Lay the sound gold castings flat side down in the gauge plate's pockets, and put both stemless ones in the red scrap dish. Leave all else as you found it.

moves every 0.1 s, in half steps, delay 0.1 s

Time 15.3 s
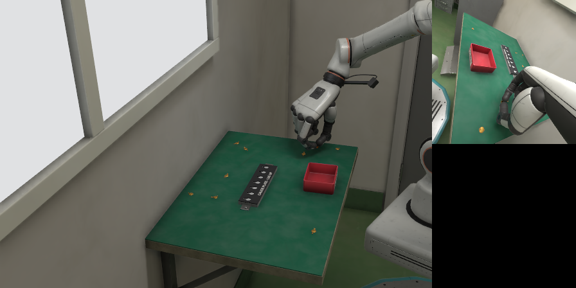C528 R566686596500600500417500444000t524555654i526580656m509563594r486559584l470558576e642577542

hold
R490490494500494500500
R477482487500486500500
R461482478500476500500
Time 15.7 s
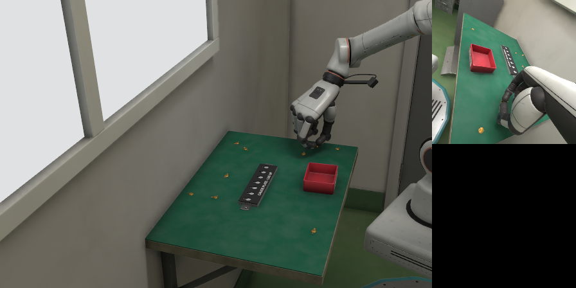C528 R565686596500600500418500443000t524555654i526580656m509562595r486559585l469557577e642577542

R448488473498470499500m500500501
R443492471498468499500t500503499i500497499m500501500r500500499
R444494469499468502500m500501498r500500498l501501499
R444496467499468502500t501504499i501496498m500501497r500501497l501501498
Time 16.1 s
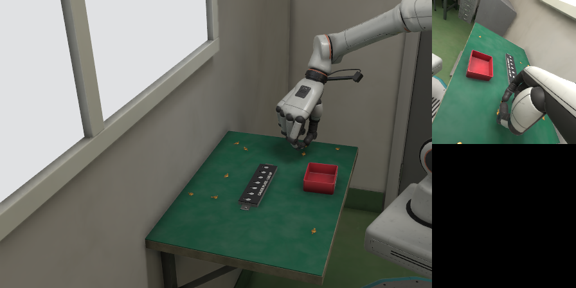C528 R555683590501600500432501427000t524555654i526580656m509562595r486559585l469557577e637578548

R446498468499466502500t501504498i501495497m500501496r500501497l501501497
R444502469497466501500r500501497l500501497
R444502469497468501500t501505498m500501497r500501497l500501498
R445504469499468502500i501495498
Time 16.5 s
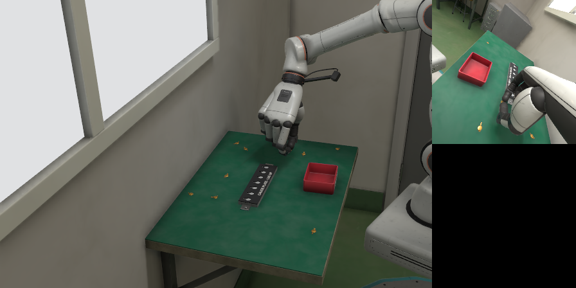C528 R543682583501600500453501412000t524555655i526580656m509564591r486560581l469558574e627579555

R446504468499468502500
R451508472497472501500
R458512477497476501500
R473514483499482502500
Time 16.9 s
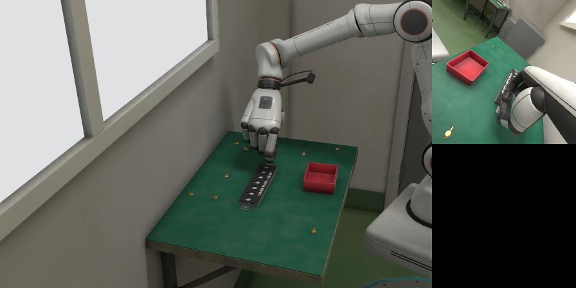C528 R531684576501600500475500403000t524555655i526580656m509564589r486561580l469559572e615583559

R485512490499490502500
R493506495499496502500
hold
R502498501t500504498i500497498
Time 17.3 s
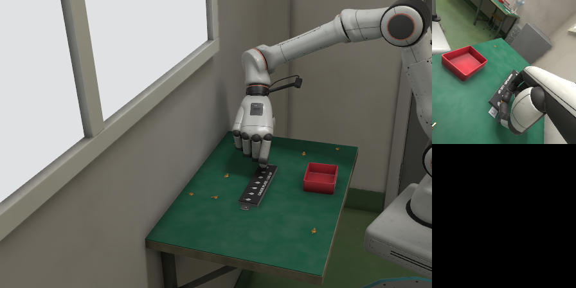C528 R526686573501600500484500401000t524555655i526580656m509564589r486561580l469559572e609586561

Rt500502499i500498499m500499502r500500501l501500501
Rm500499504r500499503l501499503
Rm500499505r500499504l501499504
Rm500499504l501499503
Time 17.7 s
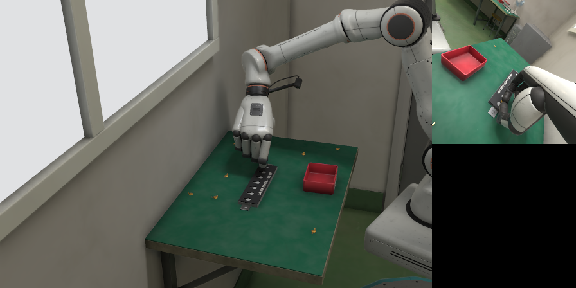C528 R526686573500600500484500401000t524555655i526580656m509563591r486560581l469559574e609586561

R504498501
hold
Rm500500501r500499501l500499501
hold
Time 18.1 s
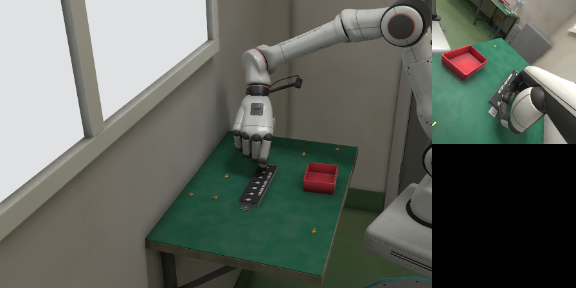C528 R526686574500600500484500401000t524555655i526580656m509562595r486559585l469557577e610585561

hold
R507506499
R510512497
R507510499
R504506500
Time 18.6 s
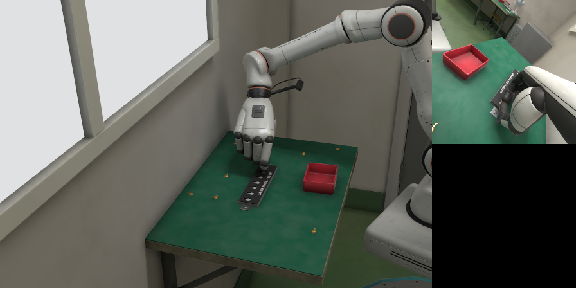C528 R527688573500600500484500401000t524555655i526580656m509562595r486559585l469557577e610585561

hold
hold
R502498501t500504498i500497499r499501499
Rm500501498r499501498l501501498
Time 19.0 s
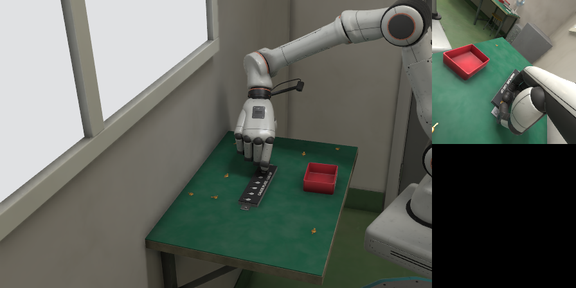C528 R527689573500600500484500401000t524554655i526580656m509562595r486559585l469557577e610585561

Rm500501497r500501497
R502500501t500503498i500498499
Rm500500501r500501500l501500500
R502500501502500501500r500500501l500500501
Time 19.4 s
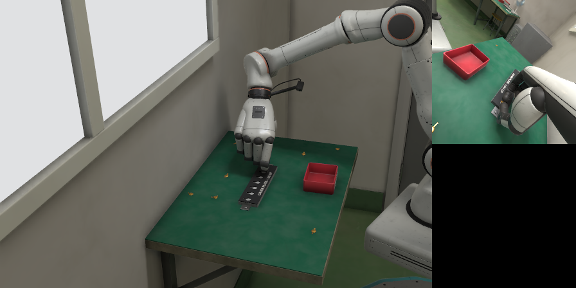C528 R527689573500600500484500401000t524555655i526580656m510563593r486560583l470558575e610585561

Rt501503499
Ri501497499
Rm500500499
Rt500501500i500499500m500500499
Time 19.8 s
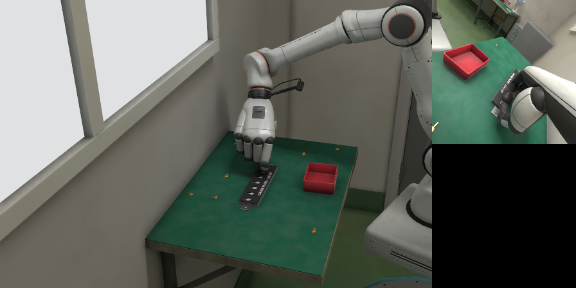C528 R527689574500600500484500401000t524555655i526580656m510563594r486560584l469558576e610585561

Rt499500500i500501500m500500499
Rt499499500i499502500m500500501
Rt500498499i500503500m500500501
Rt500496499i499504500
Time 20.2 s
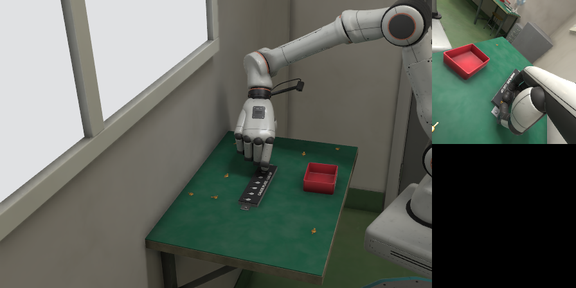C528 R527689574500600500484500401000t523554655i526580656m510563594r486560584l469558576e610585561

Rt500496500
Ri499503500
Ri499503501
hold
hold
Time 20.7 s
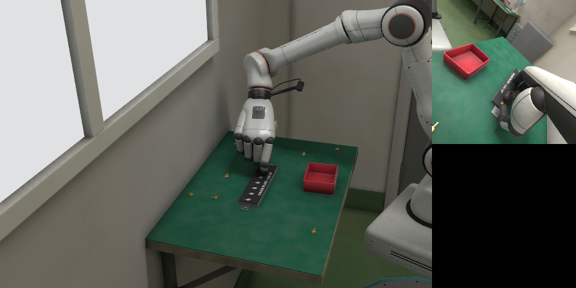C528 R527689574500600500484500401003t523550655i525585656m510563594r486560584l469558576e610585561

hold
R502490501
R501480503500502500500
R496472516500508500500i500499500m500499503r500499503l500499502
R489470532500518500500t501499500m499499507r500500504l501498505
R482476551500528500500m499499508r499501505l501498506
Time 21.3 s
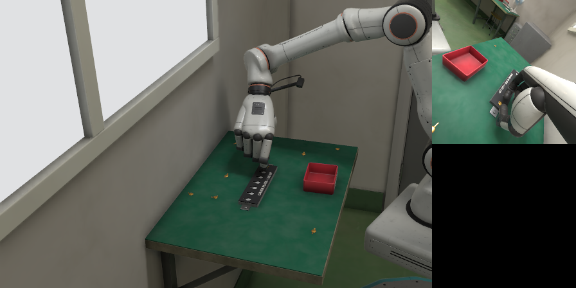C528 R527685575500600500482500402003t523550655i525586656m510563595r486559584l469557576e611585561

R477484562500534500500m499500507r499501504l501499505
R475490568500538500500m500500503r500500503
R474494569501540503500m500501503r500499502l500500502
R474498569501538503500r500499502
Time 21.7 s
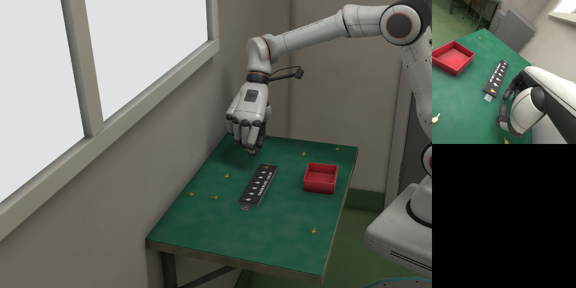C528 R522681587501600500458500409003t524549655i525585656m509561603r485560590l470556583e610586565

R477500568501538503500
R479504563502536501500m500500501r500499502l501500501
R481508553502530501500
R487512538503520503500r500499501
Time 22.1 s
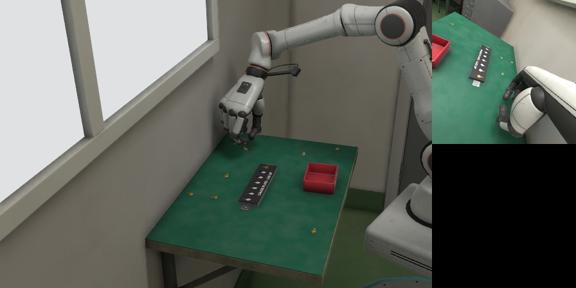C528 R516682602501600499435500424004t524549655i525585656m509562605r486558592l469555584e609588569

R493514523503512503500r500499501
hold
R501502503502502501500
hold
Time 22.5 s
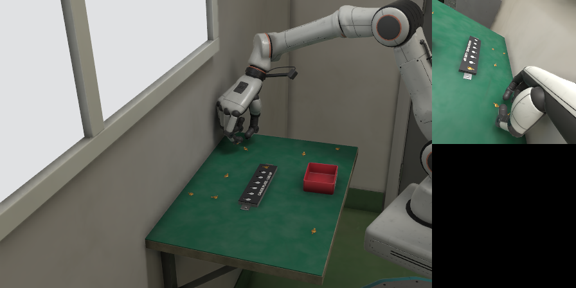C528 R513684608500600499427500432003t524549655i525585656m509562605r486557594l470555585e608589571

hold
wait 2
R501498498
hold
hold
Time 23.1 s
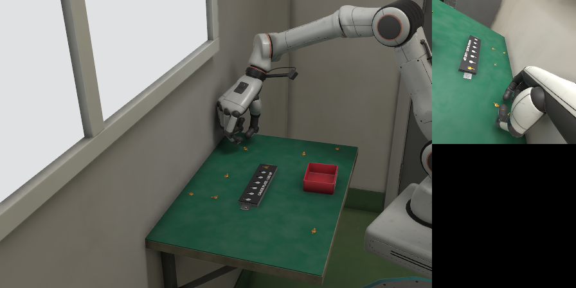C528 R513684608500600500427500432003t524549655i525585656m509562605r486557594l470555585e609589571

hold
R504510495
R507524492
R507530494
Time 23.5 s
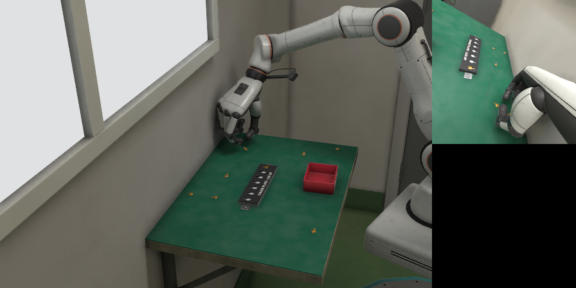C528 R514686607500600500427500432003t524549655i525585656m509562605r486557594l470555585e609589571

R503526497
R503520499
R503512499
hold
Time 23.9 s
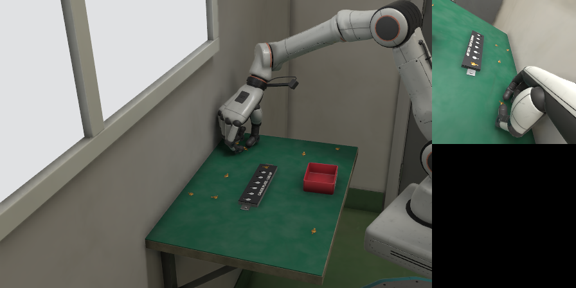C528 R514691607500600500427500432003t524549655i525585656m509562605r486557594l470555585e608590572

hold
Rt500502500i500498501
Rt500505500i500496501
hold
Rt500504500i500496501
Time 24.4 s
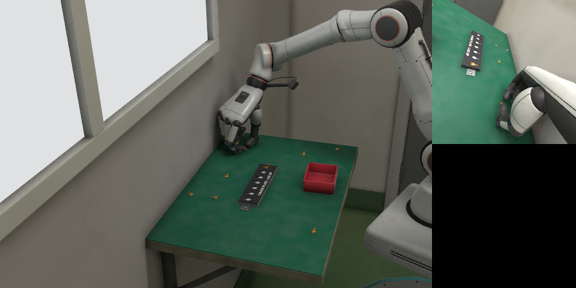C528 R514691607500600500427500432000t524552655i526583656m509562605r486557594l470555585e608590572

Rt500503500i500496501
Rt500503500i500496501
Rt500503500i500496501
Rt500500499i500499499r500500499
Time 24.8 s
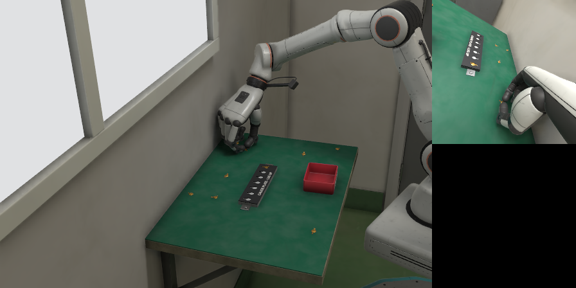C528 R514691606500600500427500432000t524555655i526580657m509562605r486557594l470555585e608590572

Rt501503498i501497498m500500497r500500497l500501497
Rt501504497i501496497m500500495r500500496l501500496
Rr500500496l501501496
R504494500m500500495r500500496l501501496
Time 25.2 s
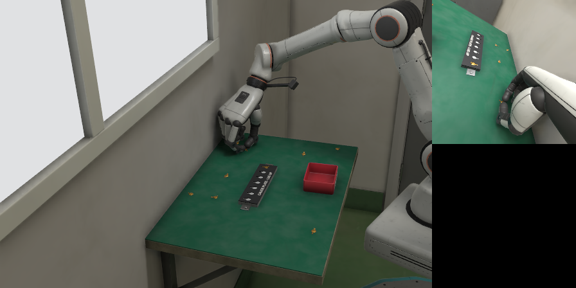C528 R514692607500600500427500432000t524554655i526580656m509562601r486557591l470556582e608590572

R504484500m500500496r500500496l501501496
R503478499m500500496r500501496
R500478500t500503498i500497499m500500496r500501496l500501497
R500480500t500502499i500498500m500500496r500501496l500501497
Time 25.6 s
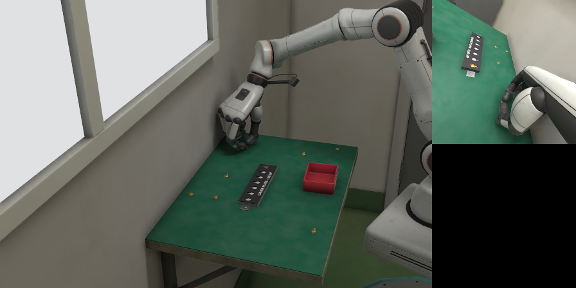C528 R514689607500600500427500432000t524554655i526580656m509562596r486557586l470557577e608589571

R502482501m500501498r500502498l500501499
R503488499m500501500r500501500
Rm500501502l500499502
hold
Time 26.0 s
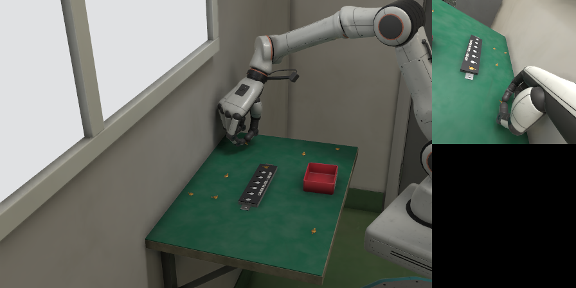C528 R514686607500600500427500432000t524554654i526580657m509563594r486559584l470558576e609588571

R502498501m500500502r499500501
R503496499500502500500
R504492495500508500500
R504488491499516502500
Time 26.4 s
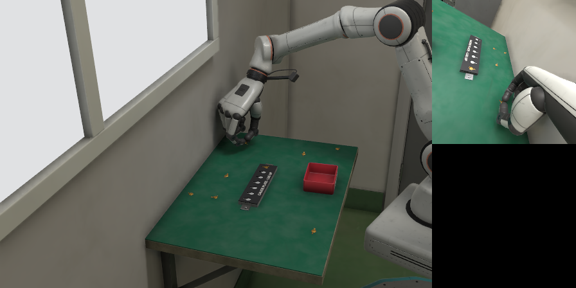C528 R514686606500600500426500433000t524554654i526580657m509563596r486559585l469557577e609588570

R506486485499526502500
R508488480500534500500i501497499
R511490478502538501500t501503499m500500499r500501499l501501499
R509492478502538501500i501496498m500500498r500501498l501501498
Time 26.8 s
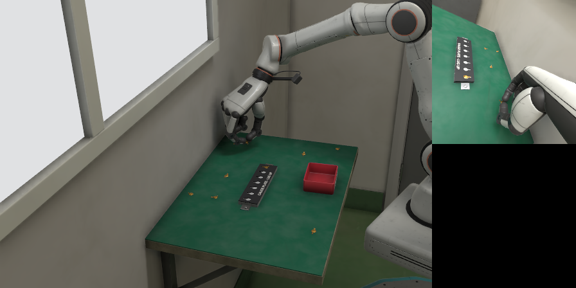C528 R515684603500600499413500450000t524554654i526580657m509563596r486559585l469557577e615585565

R509492478502536501500t501504498m500501496r500501497l501501497
R509492478502536501500t501505498i501495497m500501496r500501497l500501497
R509494478502536501500m500501496r500501497
R509494478500536500500r500502498l500501498
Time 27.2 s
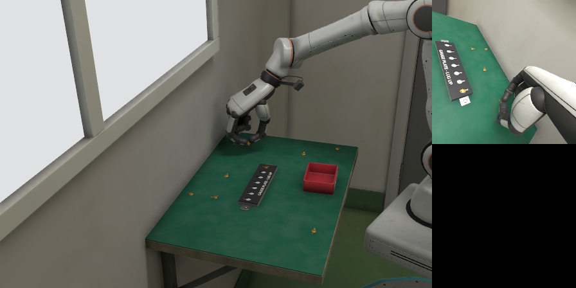C528 R517682598500600500403500477000t525554655i527579657m509564591r486560581l469559574e624580556

R509494478500536500500
R508496480502536501500
R508496480502536501500
R509496478502536501500
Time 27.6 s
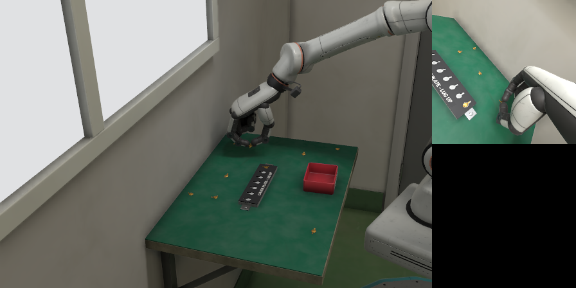C528 R518682594500600500400500504000t525554655i527579657m509564590r486561580l469559573e631578549

R509496478500534500500
R508498480500534500500
R507498481500534500500
R506498479500532500500
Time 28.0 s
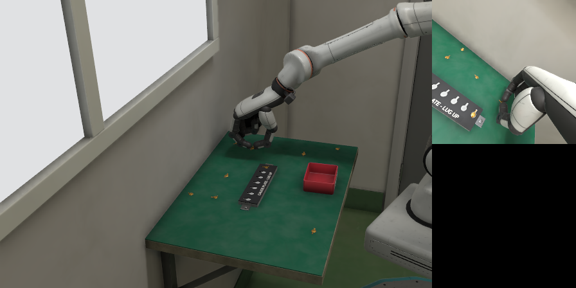C528 R520682590500600500405500531000t525554655i527579656m509564590r486561580l469559573e638578545

R506498479500532500500
R506498479501532498500
R508498480501534498500
R508500480500536500500
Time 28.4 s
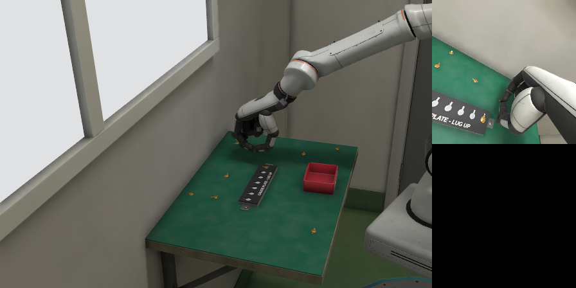C528 R521682585500600500415500553000t525554655i527579656m509564590r486561580l469559573e642577543

R508500480500536500500
R506500479501536498500
R506500479501538498500
R508502480501538498500
